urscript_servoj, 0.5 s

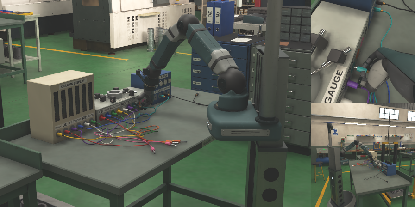R joints 50 47 94 19 95, 483 -458 30, 67 13 -73, -52 -62 -59, 0, tips 14 35 105, 18 56 109, 7 45 63. Torso joints 665. Base. Camera 294 1942 767, 4 -96 -28, -100 -4 0
servoj([0.8766, 0.8138, 1.6452, 0.3265, 1.6628])
rq_move(254)
set_thumb([0.014, 0.035, 0.105])
set_index([0.018, 0.056, 0.109])
set_middle([0.007, 0.045, 0.063])
set_torso([0.665])
set_base([0.000, 0.000, 0.0000])

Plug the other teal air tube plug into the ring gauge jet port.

servoj([0.8780, 0.8078, 1.6545, 0.3178, 1.6597])
rq_move(245)
set_thumb([0.014, 0.031, 0.107])
set_index([0.018, 0.059, 0.109])
set_base([0.000, 0.000, -0.0001])
